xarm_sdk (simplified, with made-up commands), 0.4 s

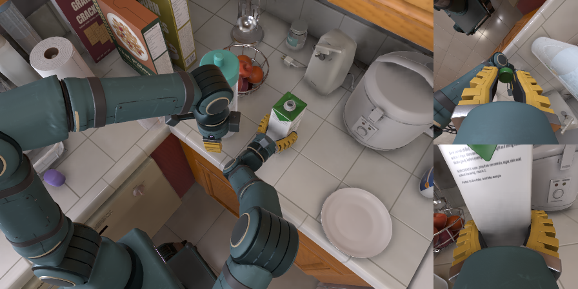R 684 136 1050, 99 13 0, 13 -99 0, 63. L 470 171 1219, 1 0 -100, 73 68 0, 21. Camera 310 -79 1845, 22 34 -91, 77 -63 -5
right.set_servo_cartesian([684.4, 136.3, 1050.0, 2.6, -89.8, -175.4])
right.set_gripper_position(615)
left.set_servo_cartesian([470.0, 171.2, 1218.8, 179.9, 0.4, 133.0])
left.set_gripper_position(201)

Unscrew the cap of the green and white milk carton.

right.set_servo_cartesian([683.7, 136.4, 1050.0, 7.1, -89.9, -179.9])
right.set_gripper_position(519)
left.set_servo_cartesian([397.0, 243.2, 1197.8, 180.1, 0.0, 120.0])
left.set_gripper_position(75)
